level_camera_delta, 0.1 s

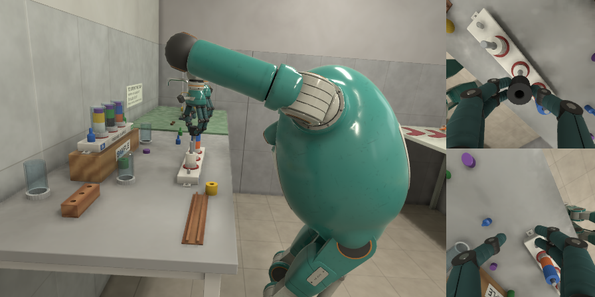R -90 232 1315, 0 100 0, 88 0 -47, 47, tips 0 -33 145, 12 31 147, -12 31 147. L -92 236 1054, 1 100 0, -73 0 68, 29, tips 0 23 145, 12 -23 147, -12 -23 146. Base. Camera 386, 2 28 96, 100 -7 0

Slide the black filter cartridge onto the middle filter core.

R500501500500500500501t500501500i500500500m500500500 L500511500500500500486t500487496i500510497m500509497 B500500500
